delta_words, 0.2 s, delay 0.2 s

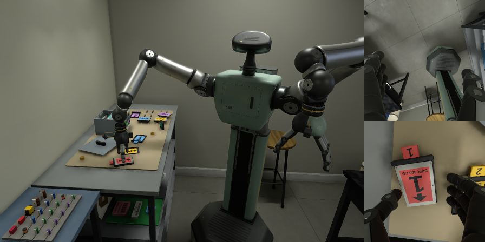R -305 672 1118, 0 100 0, -25 0 97, 78, tips 0 -49 145, 23 45 147, 0 46 147, -23 47 146. L 388 388 659, 0 100 0, -83 0 55, 126, tips 0 76 145, 23 -74 147, 0 -74 147, -23 -74 147. Base. Camera 718, 1 39 92, 100 -2 0

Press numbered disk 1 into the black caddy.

R right 4 near 10 ccw 1 open 5t500497500i500505500m500504500r500504500 L right 1 up 1 away 1 tipaway 0 B500500500
